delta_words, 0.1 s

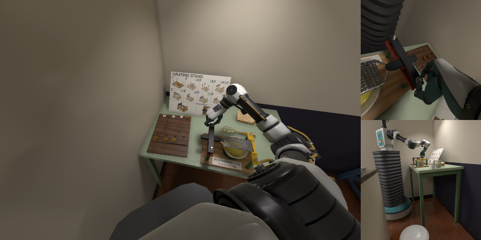R 182 551 442, 1 100 0, -95 1 -30, 7, tips 18 30 107, 18 61 109, 7 44 64, -10 42 57, -21 41 53. Base. Head -26 49. Camera 1548, 0 75 66, 100 0 0

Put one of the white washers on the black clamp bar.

R down 1 open 4t500496500i500504500m500500500r500500500l500500500 B500500500
